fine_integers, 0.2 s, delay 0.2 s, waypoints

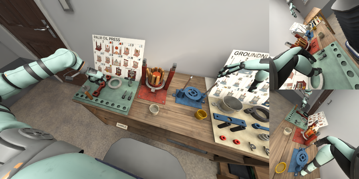R 466 -254 294, -1 0 -100, 50 87 0, 81, tips 13 -10 103, 18 89 104, 3 90 105. L 406 331 160, 1 -1 -100, -32 95 -1, 15, tips 13 -20 104, 13 -58 105, 6 -37 62. Base. Head 18 46. Camera 149 25 569, 54 21 -81, 30 -95 -5
46589,-25353,29355,-8143,-30288,-1,8060,1266,-1038,10329,1779,8898,10428,341,8962,10528,40603,33145,15976,-5087,30906,-159,1454,1292,-2027,10443,1254,-5794,10526,569,-3688,6174,0,0,0,3132,8023

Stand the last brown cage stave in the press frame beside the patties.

46594,-25391,29348,-8215,-30268,19,8060,1258,-1031,10331,1785,8896,10429,337,8960,10529,36238,41558,13855,-1211,31397,-207,1404,1305,-2018,10442,1241,-5663,10521,565,-3672,6126,23,-69,1,3108,8023
